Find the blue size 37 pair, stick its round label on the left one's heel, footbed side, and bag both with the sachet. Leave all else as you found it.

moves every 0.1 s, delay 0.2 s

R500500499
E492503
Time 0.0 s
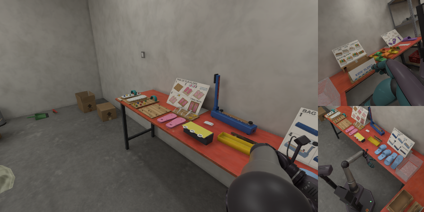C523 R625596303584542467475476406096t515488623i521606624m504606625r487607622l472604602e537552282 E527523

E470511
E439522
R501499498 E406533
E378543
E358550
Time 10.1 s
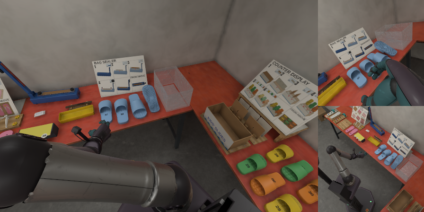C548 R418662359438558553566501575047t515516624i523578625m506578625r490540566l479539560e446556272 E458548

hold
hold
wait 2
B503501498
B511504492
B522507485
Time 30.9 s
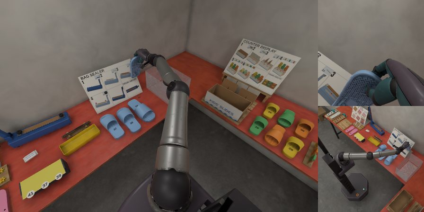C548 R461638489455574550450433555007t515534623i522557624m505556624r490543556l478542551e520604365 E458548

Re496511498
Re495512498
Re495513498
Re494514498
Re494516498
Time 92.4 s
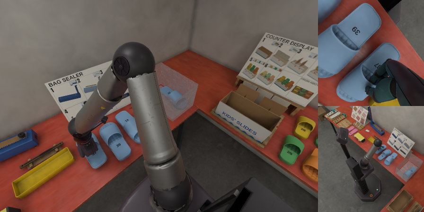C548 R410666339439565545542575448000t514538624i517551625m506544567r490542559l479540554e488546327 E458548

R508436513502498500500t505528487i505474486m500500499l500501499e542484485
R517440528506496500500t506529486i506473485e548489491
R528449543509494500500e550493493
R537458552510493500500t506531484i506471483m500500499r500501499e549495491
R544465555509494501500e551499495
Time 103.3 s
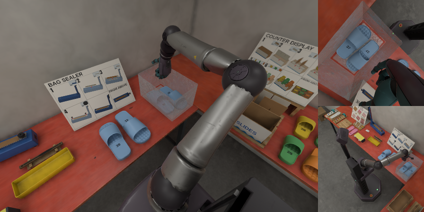C548 R493613421442559556541581458051t515502624i515592625m507544574r490540566l478540559e551555325 E458548

R479483493
R489490496
R495495497
hold
hold
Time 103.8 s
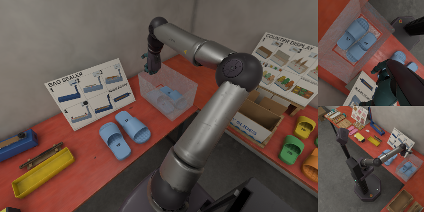C548 R484606419442558558541582459051t515502624i515592625m507544574r490540566l478540559e546552324 E458548

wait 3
R501500499
hold
hold
B500503500
B500510500
B500522500
B500534500
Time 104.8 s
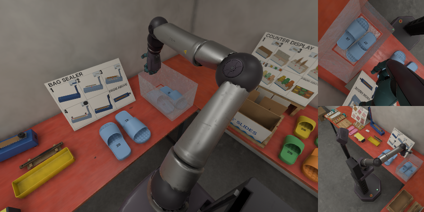C548 R484606419442557558541582459051t515502624i515592625m507544574r490540566l478540559e546552323 E458548

B500544500
R499499498 B501552500
B501559500
B501564500
B500567500
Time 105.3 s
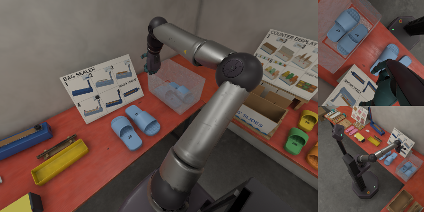C548 R484606419442557558541582459051t515502624i515592625m507544574r490540566l478540559e546552323 E458548

B500568500
B500567500
B501563500
B501557500
B500550500
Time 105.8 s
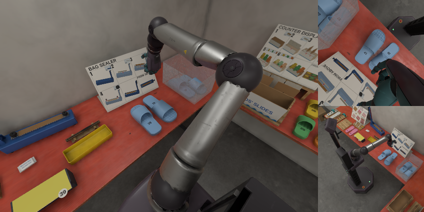C548 R484606419442557558541582459051t515502624i515592625m507544574r490540566l478540559e547552324 E458548

B500542500
B500532500
B500520500
B500509500
hold
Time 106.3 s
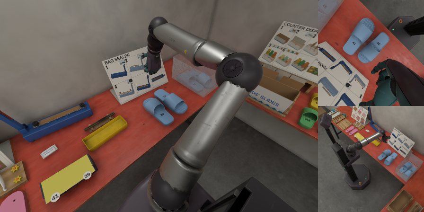C548 R484606419443558558541582460051t515502624i515592625m507544574r490540566l478540559e547552324 E458548

hold
hold
hold
hold
hold
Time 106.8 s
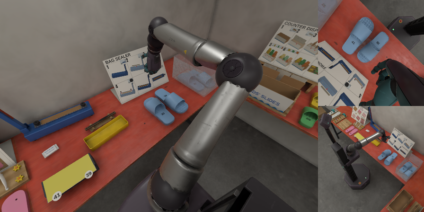C548 R484606419442557558541582459051t515502624i515592625m507544574r490540566l478540559e546552323 E458548

hold
E506500
E526500
E558500
E592500
E620499
E636499
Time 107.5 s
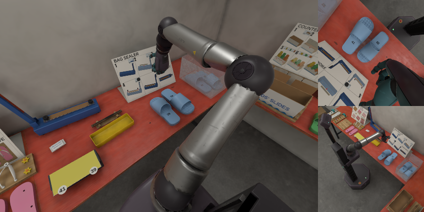C548 R510606419451557565535582454051t515502624i515592625m507544574r490540566l478540559e558552316 E466548

E637499
E624499
E597499
E561499
hold
